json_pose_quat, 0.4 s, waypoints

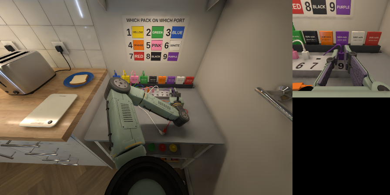R 783 -188 57, 100 -2 -7, -2 -100 1, 16. Base. Head 1 45. Camera 236 1 530, 71 1 -70, 1 -100 0
{"arm": {"position": [0.783, -0.188, 0.057], "rotation": [0.009, 0.731, -0.004, 0.683], "gripper": 0.016}, "base": [0.000, 0.000, 0.000], "head": [0.010, 0.777]}

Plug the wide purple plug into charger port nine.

{"arm": {"position": [0.783, -0.188, 0.059], "rotation": [0.008, 0.740, -0.006, 0.672], "gripper": 0.000}, "head": [0.008, 0.778]}
